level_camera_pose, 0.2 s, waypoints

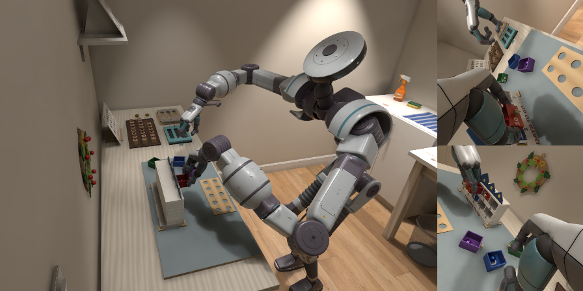R -120 757 1374, -9 99 -11, -65 -14 -74, 18, tips 24 32 133, 25 85 135, 9 55 92. L -92 774 1036, -43 89 -14, 32 0 -95, 26, tips 21 -26 153, 22 -90 154, 9 -56 79. Base. Camera 909, 3 51 86, 100 -5 0
R470689594491599489435486426018t500500500i500500500m500500500 L477694509457589486532500405026t500500500i500500500m500500500 B500500500

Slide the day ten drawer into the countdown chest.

Ri501500499 L476693508457589486532500405011t501482496i502518496
